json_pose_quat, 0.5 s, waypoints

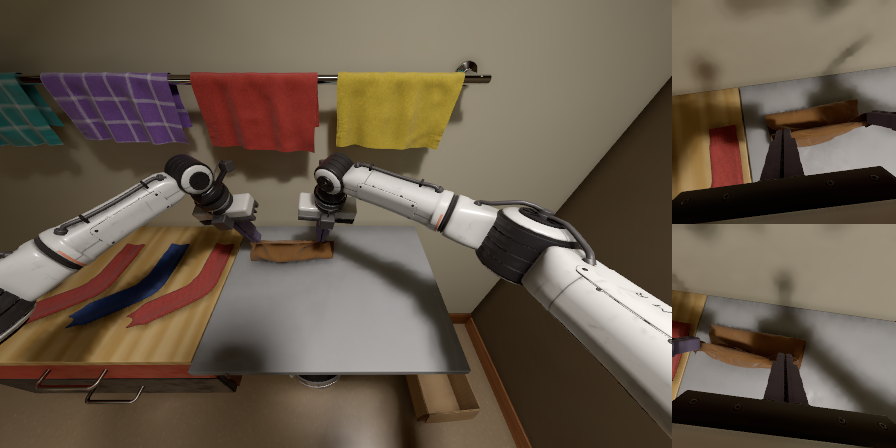R 604 44 846, 30 16 -94, 6 -99 -15, 2. L 601 230 846, 30 -16 -94, -4 -99 16, 2. Base. Head 0 42. Camera 154 0 1298, 74 0 -67, 0 -100 0
{"right": {"position": [0.604, 0.044, 0.846], "rotation": [0.079, -0.985, -0.017, -0.153], "gripper": 0.002}, "left": {"position": [0.601, 0.230, 0.846], "rotation": [0.081, 0.985, -0.009, 0.154], "gripper": 0.002}, "base": [0.000, 0.000, 0.000], "head": [0.002, 0.733]}

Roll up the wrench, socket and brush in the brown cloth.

{"right": {"position": [0.633, 0.043, 0.825], "rotation": [0.085, -0.988, -0.017, -0.124], "gripper": 0.004}, "left": {"position": [0.629, 0.230, 0.825], "rotation": [0.087, 0.988, -0.006, 0.124], "gripper": 0.000}}
